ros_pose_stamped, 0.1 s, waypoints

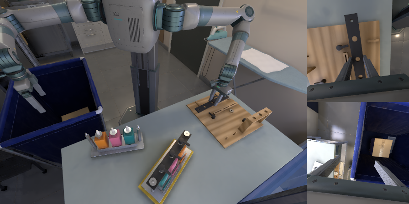R 565 -340 230, 0 0 -100, -70 -71 0, 128. L 112 591 76, 0 0 -100, -68 -73 0, 40. Base. Camera 865 381 789, -64 -20 -74, -30 95 1
right_pose: {position: {x: 0.5646, y: -0.3397, z: 0.2299}, orientation: {x: 0.925, y: -0.381, z: 0.000, w: 0.002}}
right_gripper: {position: 0.1280}
left_pose: {position: {x: 0.1123, y: 0.5913, z: 0.0759}, orientation: {x: 0.931, y: -0.365, z: -0.001, w: 0.000}}
left_gripper: {position: 0.0396}
base: {forward: 0.0000, left: 0.0000, turn_left: 0.000}

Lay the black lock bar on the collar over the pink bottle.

right_pose: {position: {x: 0.5650, y: -0.3402, z: 0.2294}, orientation: {x: 0.925, y: -0.381, z: 0.000, w: 0.001}}
left_pose: {position: {x: 0.1789, y: 0.5737, z: 0.1494}, orientation: {x: 0.931, y: -0.365, z: 0.002, w: 0.001}}
left_gripper: {position: 0.0311}
base: {forward: 0.0001, left: -0.0001, turn_left: 0.000}
